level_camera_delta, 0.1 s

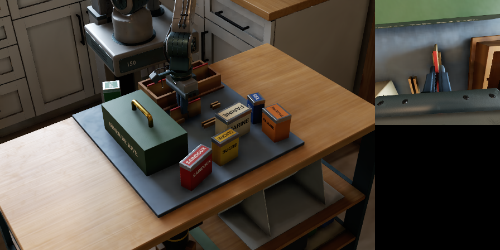R -45 957 1343, 0 100 0, -55 0 83, 4. Base. Camera 1015, -2 60 80, 100 3 0

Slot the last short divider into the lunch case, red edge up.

R499476502500497500496 B500500500
